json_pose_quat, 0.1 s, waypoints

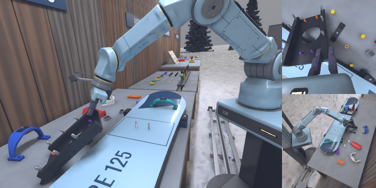R 771 -75 134, 51 5 -86, 8 -100 -1, 17. Base. Camera 715 425 325, -25 -92 -30, -96 28 -7
{"arm": {"position": [0.771, -0.075, 0.134], "rotation": [0.015, -0.963, -0.035, -0.265], "gripper": 0.017}, "base": [0.000, 0.000, 0.000]}

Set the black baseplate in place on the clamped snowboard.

{"arm": {"position": [0.757, -0.073, 0.134], "rotation": [0.008, -0.962, -0.010, -0.272], "gripper": 0.010}, "base": [0.000, 0.000, 0.001]}
